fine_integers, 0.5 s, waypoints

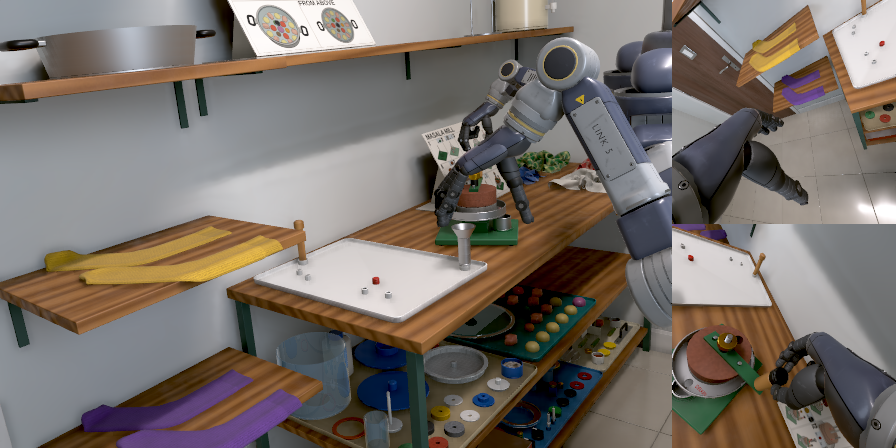R 473 -611 238, 0 1 -100, 95 31 0, 25, tips 15 27 125, 24 67 125, 7 67 125, -10 40 66, -21 39 59. L 322 350 308, 0 0 -100, -100 0 0, 96, tips 15 12 123, 21 -106 124, 4 -106 125, -13 -107 122, -28 -104 102. Base. Camera 198 1249 567, 36 -89 -27, -93 -35 -9
47282,-61076,23813,-18363,-25356,-130,2528,1506,2679,12461,2419,6676,12534,660,6737,12536,-1016,4040,6615,-2149,3900,5943,32180,34983,30814,22199,-22194,-14,9600,1503,1200,12308,2111,-10567,12423,400,-10621,12530,-1255,-10690,12154,-2815,-10437,10222,0,0,0

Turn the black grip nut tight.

47310,-60991,23903,-16368,-26739,-66,569,1650,4445,11965,2289,5690,12333,564,5734,12245,-1016,4040,6415,-2099,3900,5743,32182,35016,30802,22190,-22184,-10,9600,1503,1200,12308,2111,-10567,12423,400,-10621,12530,-1255,-10690,12154,-2816,-10437,10222,0,1,-1
